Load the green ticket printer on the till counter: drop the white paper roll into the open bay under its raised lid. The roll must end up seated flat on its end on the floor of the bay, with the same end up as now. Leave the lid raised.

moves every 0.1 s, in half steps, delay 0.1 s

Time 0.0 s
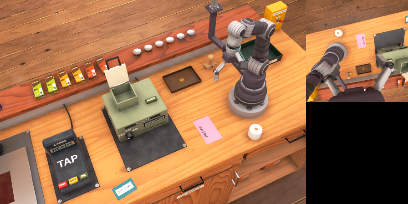C553 R545704426498600494410496456092e577681455

hold
R497516497502494499500
R494542494508486499500
R492578488512476498500
R493606485511468496500
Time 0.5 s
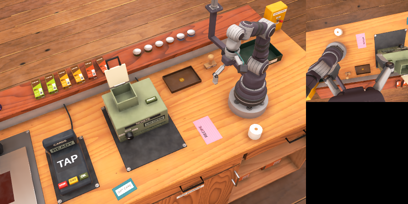C553 R544708425499600497413497452092e577681455

R495606485508468493500
R503582489501474491500e487502493
R508556491499482490500e487502493
R511544494495486491500e492502496
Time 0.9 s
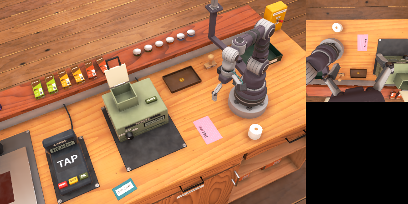C553 R544725422502600502422503437092e577681455

R510542497494488489500
R507542496495488491500
R511550494494486487500
R522574489488478476500
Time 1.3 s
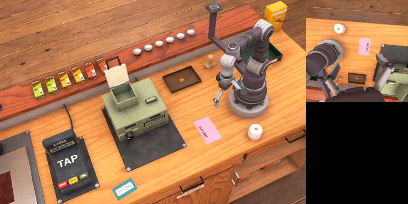C553 R545733421509600499428506430092e575682454

R538594486480472462500
R551598484472468452500
R560590485469472447500
R565576488466474446500
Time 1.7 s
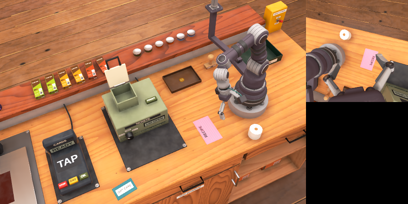C553 R553749419534593490444512418092e568684449

R568568489463478444500e433538462
R569562493462480445500
R568558497462484445500
R564554505463488449500
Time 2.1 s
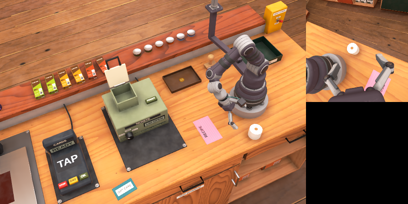C553 R565761417564574478459509409092e556691443

R560550510467490454500
R550544513471494461500
R540536514478496471500
R522524510486498483500
